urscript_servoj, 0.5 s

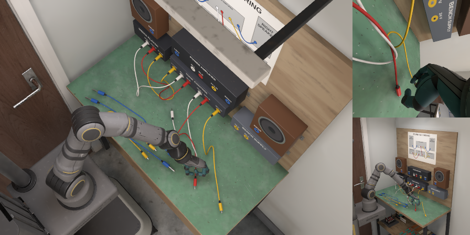R joints -11 29 -36 116 125 -26 -113, 418 -258 46, -33 -31 -89, 69 -73 0, 9, tips 15 24 91, 14 55 92, 5 37 63. Torso joints 540. Base. Camera 86 -510 1593, 26 28 -92, 73 -68 0
servoj([-0.1943, 0.5093, -0.6310, 2.0198, 2.1809, -0.4492, -1.9676])
rq_move(227)
set_thumb([0.015, 0.024, 0.091])
set_index([0.014, 0.055, 0.092])
set_middle([0.005, 0.037, 0.063])
set_torso([0.540])
set_base([0.000, 0.000, 0.0000])

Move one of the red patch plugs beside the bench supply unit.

servoj([-0.2061, 0.5776, -0.6429, 2.0178, 2.1507, -0.4104, -1.8968])
set_thumb([0.015, 0.024, 0.090])
set_index([0.014, 0.054, 0.091])
set_middle([0.005, 0.037, 0.062])
